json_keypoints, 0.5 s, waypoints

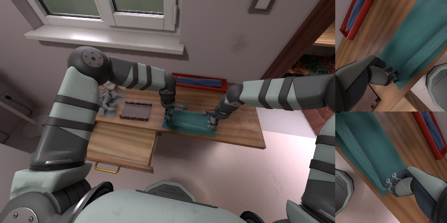R 454 -150 837, -51 -3 -86, 86 5 -51, 0, tips 8 43 100, 19 38 102, 4 51 107, -11 41 102. L 473 64 837, -50 4 -87, -87 5 50, 0, tips 13 -36 104, 19 -43 106, 6 -43 106, -10 -38 103. Base. Head 10 55. Camera 126 12 1411, 56 10 -82, 17 -98 0
{"right": {"points": [514.8, -145.8, 940.8, 445.6, -150.3, 842.3, 462.8, -149.2, 832.2], "thumb": [8.0, 43.1, 100.2], "index": [19.2, 37.6, 102.1], "middle": [4.0, 51.1, 106.7], "ring": [-10.8, 40.6, 102.4]}, "left": {"points": [532.3, 59.7, 940.9, 464.0, 65.0, 841.8, 481.3, 63.9, 831.9], "thumb": [12.9, -35.6, 103.5], "index": [19.0, -42.9, 105.8], "middle": [6.4, -42.9, 106.1], "ring": [-10.1, -37.9, 102.6]}, "base": [0.0, 0.0, 0.000], "head": [0.175, 0.961]}

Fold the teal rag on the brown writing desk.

{"right": {"points": [513.7, -144.7, 935.4, 444.5, -149.2, 837.0, 461.7, -148.1, 826.8], "thumb": [15.7, 57.7, 91.4], "index": [16.4, 30.7, 98.1], "middle": [4.1, 39.1, 101.0], "ring": [-10.8, 41.0, 102.4]}, "left": {"points": [530.4, 59.9, 936.4, 462.2, 65.2, 837.4, 479.5, 64.1, 827.4], "thumb": [16.0, -60.1, 91.2], "index": [15.8, -24.8, 97.0], "middle": [4.4, -32.7, 100.3]}, "base": [0.0, 0.2, 0.000]}
